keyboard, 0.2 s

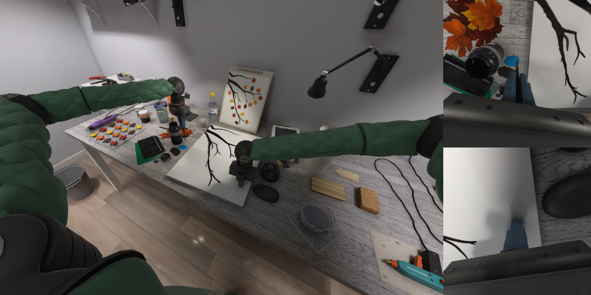R 91 606 431, 0 100 0, 91 0 -41, 0. L -218 473 734, 0 100 -1, 80 -1 -60, 7. Base. Head 21 41. Camera 1395, 0 66 75, 100 0 0

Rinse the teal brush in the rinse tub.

L> d30 w33 x7
